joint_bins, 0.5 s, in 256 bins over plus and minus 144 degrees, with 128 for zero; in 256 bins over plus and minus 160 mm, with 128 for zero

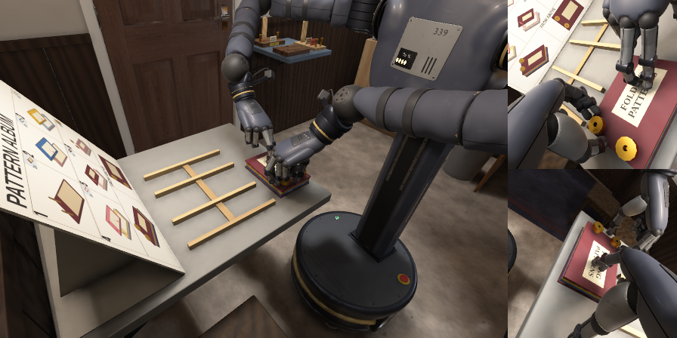R joints 94 53 -118 105 125 -39 -65, 454 -156 37, 2 5 -100, -4 100 5, 96, tips 15 -12 123, 24 106 124, 6 106 125, -10 41 66, -21 39 60. L joints 88 25 -109 115 41 -63 83, 469 -7 44, 0 0 -100, -91 42 0, 32, tips 15 -23 125, 24 -70 125, 6 -70 125, -10 -41 66, -21 -39 60. Torso joints 690. Base. Camera 800 366 451, -42 -67 -61, -86 51 4

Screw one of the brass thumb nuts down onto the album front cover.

128 128 128 128 128 128 128 255 128 128 128 128 128 128 128 128 128 128 128 128 128 128 128 124 118 132 123 132 102 157 85 128 128 128 128 128 128 128 128 128 128 128 128 128 128 128 126 128 128 128
